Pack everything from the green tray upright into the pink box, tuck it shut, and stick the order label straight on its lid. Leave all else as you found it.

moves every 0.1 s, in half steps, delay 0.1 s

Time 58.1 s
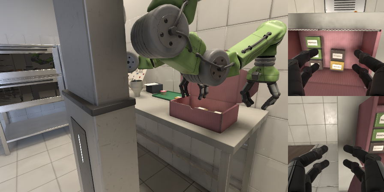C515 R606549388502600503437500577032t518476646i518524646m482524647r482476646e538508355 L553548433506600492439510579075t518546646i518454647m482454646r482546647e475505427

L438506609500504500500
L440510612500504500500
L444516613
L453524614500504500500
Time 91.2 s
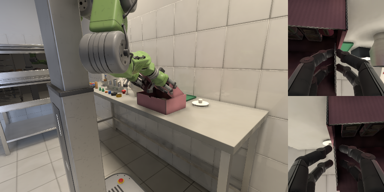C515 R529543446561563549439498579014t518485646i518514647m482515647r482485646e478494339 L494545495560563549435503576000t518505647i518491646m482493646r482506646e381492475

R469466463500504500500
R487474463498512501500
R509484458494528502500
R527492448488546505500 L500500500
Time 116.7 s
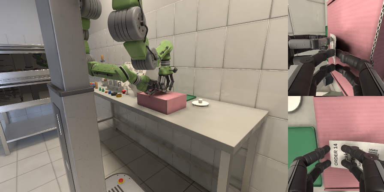C515 R530552484502600501423502436022t518481647i518519646m482519647r482481647e497502415 L512550475568548555463588469000t518504645i518492646m482492645r482504645e406504480

R499512498
hold
hold
R500510497i500501501 L500496500t500496498i500509496m500508496r500495498
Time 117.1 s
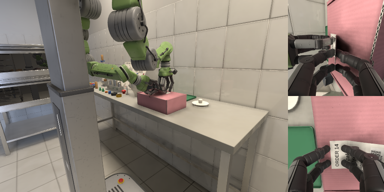C515 R530553484502600502423502436022t518481647i518519646m482519646r482480646e497502415 L512550475568548555463588469000t518504645i518492646m482492645r482504645e406504480

R500514497 L500494500t500499500i500503499m500503499r500498500
L500494500t500501500i500499500m500499500r500501500
L501494502t500501500i500498500r500501500
L504492502t500501499i500498500m500498500r500502499
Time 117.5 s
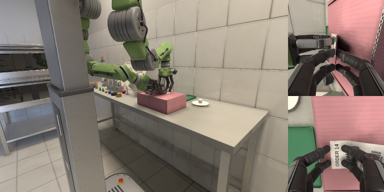C515 R530553484502600502423502437022t518481646i518519646m482519646r482481646e497503415 L512549475568548555463588469000t518506646i518491646m482491645r482506646e405504480

Rt500499500m500501501 Lt500502499i500497500m500497500r500502499
L500496500t500507500i500494500m500493500r500506500
Ri500501502 L497498497t500509501m500494501r500508501
Rm500501502 L496498495t500509501i500497501m500497501r500508501
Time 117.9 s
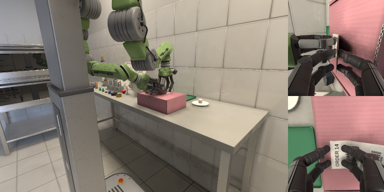C515 R530553484502600502423502437023t518481646i518519646m482519646r482481646e497503415 L512548475568548555463588469011t518513646i518486646m482486645r482512646e405504480

L495498497t500506500m500499501r500506500
Rr500500501 L495498497r500504500
hold
L493500495t500496498i500504498m500503499r500495498
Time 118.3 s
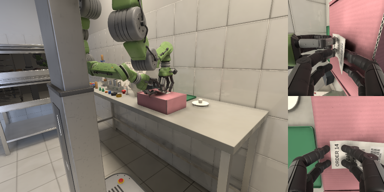C515 R530553484501600501423502437023t518480646i518519647m482519647r482481647e497502415 L512548475568548555463588469019t518520647i518485647m482485646r482520647e405504480

Ri500502501r500499500 L492498494t500491497i500509496m500508497r500488496
L492498494t500488496i500513495m500513495r500483494
L492496494m500510496
R499514496500500497500 L491496492m500506498r500491496
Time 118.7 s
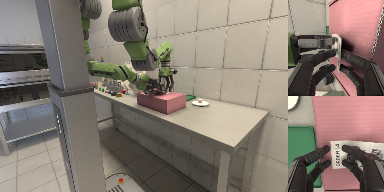C515 R530553484501600501423502436024t518480646i518520647m482521647r482481647e497502415 L512548474568548555463588470001t518513645i518496642m482495642r482510645e405504481

Rm500499501 Lt500496499i500500501m500500501r500496498
Ri500500501 L491494492t500498500i500497503m500498502r500498500
L491496492t500500501i500496502r500500501
L492498494t500499500i500497502m500498502r500499500
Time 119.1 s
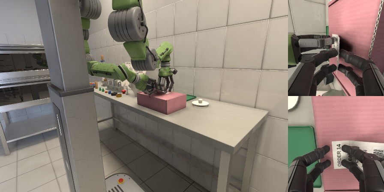C515 R530553484501600502423502437023t518480646i518520646m482519647r482480647e497502415 L510548474568548555463588469002t518514647i518495644m482494644r482511646e405504481

Rr500501500 L492498494m500498501
L492496494i500498501m500498501r500498499
L492496494i500499501
L492496494t500497499i500499501r500498499
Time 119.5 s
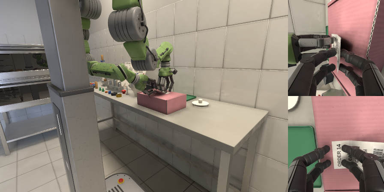C515 R530553484501600502423502437024t518480646i518520646m482519647r482481647e497502415 L510548473568548555463588469006t518514647i518492645m482492645r482512647e405503482

L491496492r500498499
L491496492
L491496492
L491496492
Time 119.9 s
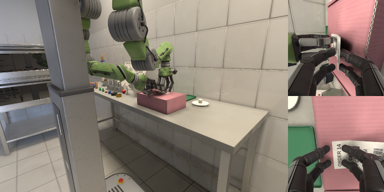C515 R530553484501600501423502437024t518480646i518520647m482520647r482481647e497502415 L509548473568548555463588469006t518514648i518492646m482492646r482513648e405503482

Ri500500501 L491496492
L491496492
L489496491
Ri500499501 L489496491m500499501
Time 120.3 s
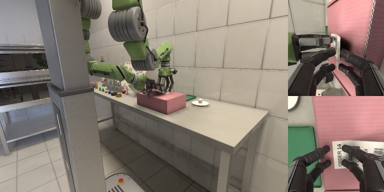C515 R530553484501600501423502437024t518480646i518520647m482520647r482481647e497502415 L508548472568548556463588469007t518515648i518492646m482492646r482511647e405503483

L491496489
L490496488
L489498491t500500499i500495500m500496500r500503500
Rm500501500 L491500492t500504500i500493500m500494500r500505500
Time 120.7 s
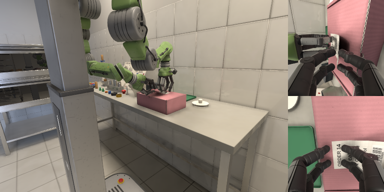C515 R530553484502600502423502437023t518480646i518519647m482518647r482481647e497503415 L506547470568548555463588470005t518512646i518491646m482490646r482511646e406503484

L488500492498500501500
R503514497m500502501 L474494491491498511500
R503512497r500499500 L459486495484500521500
R503502497 L455480525481500524500e454480520
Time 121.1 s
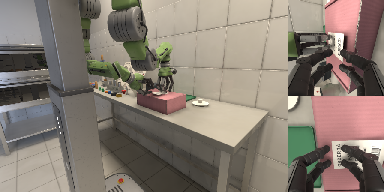C515 R530553484502600501423502437023t518480646i518519646m482519646r482481647e497502415 L500546468564556553457583465014t518516646i518485646m482485646r482515646e404501487

R499492498m500502501e499502496 L461478559484500521500e428486511
R480490498i500501501e492498494 L466474587486500520500
R462494501 L466470599484500519500
R469504500i500500499m500500499 L466468599486498517500
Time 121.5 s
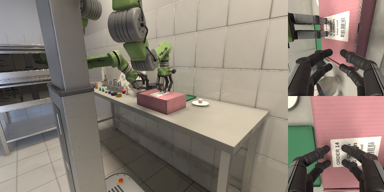C515 R526552485502600501423502437024t518480646i518520648m482520647r482480647e495502414 L493541484555571544445570455015t518516646i518485646m482485647r482516646e386495483

R485514497m500499499 L467470597487498516500
R497512497 L473472589490500513500
L478478579492500512500
R502498499 L486486551495500510500
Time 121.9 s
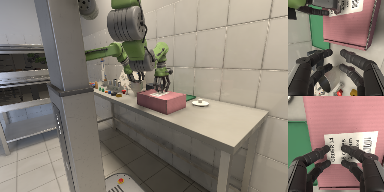C515 R524553485502600502423503437023t518480646i518519646m482519646r482480646e495503413 L487536502547580538439561449015t518516646i518485646m482485647r482516646e383492458

R500488497r500501500 L494494524
R483484483
R457486465
R446496454 Le503552503
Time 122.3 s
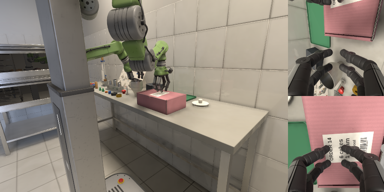C515 R521551482502600502423503436023t518480646i518519646m482519646r482481646e493503410 L486535505545581537437559449015t518516646i518485646m482485647r482516646e386492455

R448506455 Le506552500
R467516470
R487522488
R500516500
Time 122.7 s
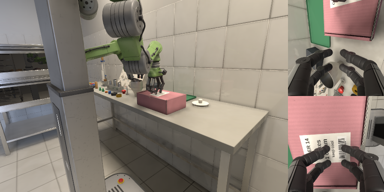C515 R513554475503600502423503436023t518480646i518519646m482519646r482481646e489505402 L486535505546581537438559449015t518516646i518485646m482485647r482516646e386492455

hold
hold
Rm500500501r500499501
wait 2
L501502502
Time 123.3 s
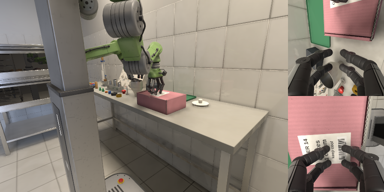C515 R513554476502600502423503436024t518480646i518520646m482520646r482481646e490505402 L486535505546581537438559449015t518516646i518485646m482485647r482516646e385492455

Rr500498501 L503504503
hold
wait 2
R500498500 Lt500505500i500495500m500495500r500505500
R503490497i500499501r500497501 Lt500510500i500489500m500489500r500511500
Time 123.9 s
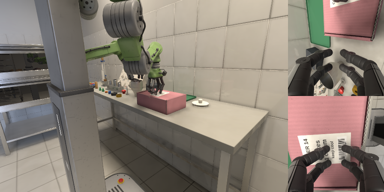C515 R513554476502600502423503436024t518480646i518520646m482519647r482481647e490505402 L486536505546581537438559449015t518516646i518485646m482484647r482516646e386492455

R514490486r500498500 Lt500515500i500484500m500485500r500515500
R522496473r500500499 Lt500517500i500482500m500483500r500517500
R516508476i500500499r500501499 Lt500517500i500482500m500482500r500518500
R507514489
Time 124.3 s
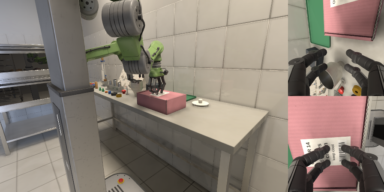C515 R516553472502600502423503436023t518480646i518519647m482520647r482480647e489505400 L486536505545581537438559449051t518534647i518467646m482468647r482533647e386492455

R500512497
Li500497500
hold
hold
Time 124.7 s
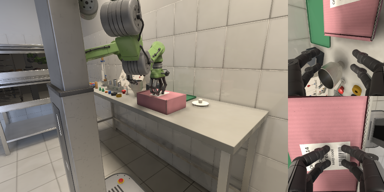C515 R517554472502600502423503436023t518480646i518519646m482519646r482480646e489505400 L486536505546581537438559449069t518542647i518458646m482458647r482542647e386492455

R500486500t500494500i500507500m500507500r500493500
R502464499t500486500i500512500m500515500r500486500
R508444491t500483500i500517500m500518500r500483500
R516440476t500483500i500518500m500518500r500483500
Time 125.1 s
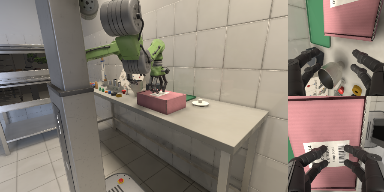C515 R517548471502600502423503436046t518467647i518530646m482532647r482468646e489503400 L486536505545581537438559449069t518542647i518457646m482458647r482542647e386492455

R529448454502500499500m500511500
R541458434503500495500t500495500
R549470419505500493500
R551476412505500493500
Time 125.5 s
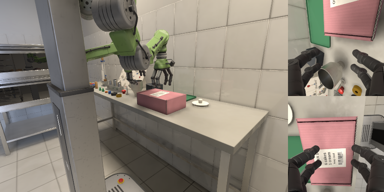C515 R525538459505600505423506437069t518457647i518542646m482542647r482458646e486500393 L486536505546581537438559449069t518542647i518457646m482458647r482542647e386492455

R553480411504500492500
R551480412504500492500
R548482420502500493500
R541484431503500495500
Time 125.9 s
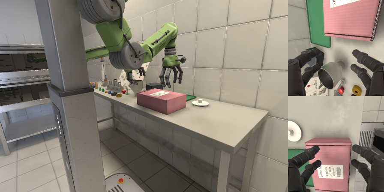C515 R535534442509599508423512437069t518457647i518542646m482542647r482457646e479498385 L486536505546581537438559449069t518542647i518457646m482458647r482542647e386492455

R526490460
R510498484
hold
hold
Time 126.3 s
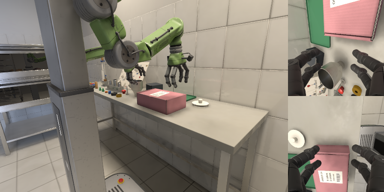C515 R539533436510599509424514437069t518457647i518542646m482542647r482457646e477497385 L486536505546581537438559449069t518542647i518457646m482458647r482542647e386492455

R498500501499500498500
hold
hold
hold
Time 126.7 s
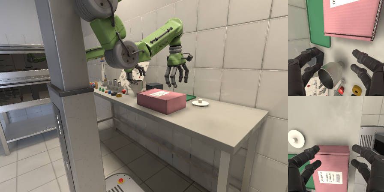C515 R539533437511599509424514437069t518457647i518542646m482542647r482457646e477497384 L486536505545581537438559449069t518542647i518457646m482458647r482542647e386492455

hold
hold
hold
hold
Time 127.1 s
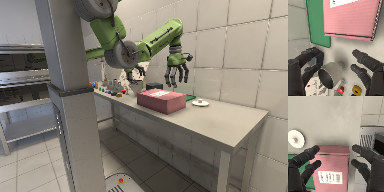C515 R539533437511599509424514437069t518457647i518542646m482542647r482457646e477497384 L486536505545581537438559449069t518542647i518457646m482458647r482542647e386492455

hold
hold
hold
hold
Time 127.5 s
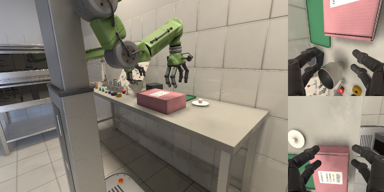C515 R539533437511599509424514437069t518457647i518542646m482542647r482457646e477497384 L486536505545581537438559449069t518542647i518457646m482458647r482542647e386492455

done
